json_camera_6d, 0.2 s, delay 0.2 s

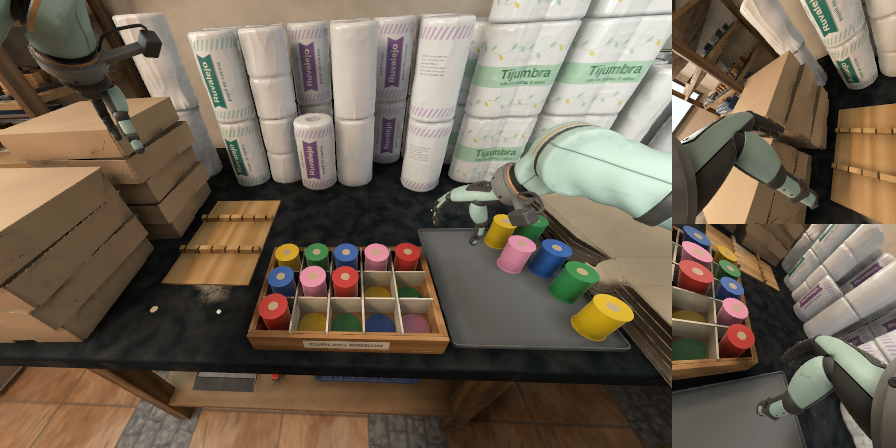R 224 10 474, 4 75 66, -60 -50 62, 59, tips 13 3 105, 18 75 105, 3 75 105. L -336 -138 412, 5 76 65, 72 43 -55, 81, tips 12 10 103, 18 -89 104, 3 -90 105. Base. Head 14 29. Camera 450, -5 -76 -65
{"right": {"position": [0.224, 0.010, 0.474], "rotation": [-0.795, 0.426, -0.432, -0.605, -0.504, 0.617], "gripper": 0.059, "thumb": [0.013, 0.003, 0.105], "index": [0.018, 0.075, 0.105], "middle": [0.003, 0.075, 0.105]}, "left": {"position": [-0.336, -0.138, 0.412], "rotation": [0.695, -0.493, 0.524, 0.717, 0.427, -0.551], "gripper": 0.081, "thumb": [0.012, 0.010, 0.103], "index": [0.018, -0.089, 0.104], "middle": [0.003, -0.090, 0.105]}, "base": [0.000, 0.000, 0.000], "head": [0.246, 0.502]}

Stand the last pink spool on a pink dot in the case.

{"right": {"position": [0.326, 0.006, 0.474], "rotation": [-0.811, 0.413, -0.414, -0.582, -0.508, 0.635], "gripper": 0.059, "thumb": [0.013, 0.003, 0.105], "index": [0.018, 0.075, 0.105], "middle": [0.003, 0.076, 0.105]}, "left": {"position": [-0.336, -0.138, 0.412], "rotation": [0.695, -0.492, 0.524, 0.718, 0.427, -0.550], "gripper": 0.081, "thumb": [0.012, 0.010, 0.104], "index": [0.018, -0.089, 0.105], "middle": [0.003, -0.090, 0.105]}, "base": [0.000, 0.000, 0.000], "head": [0.246, 0.502]}
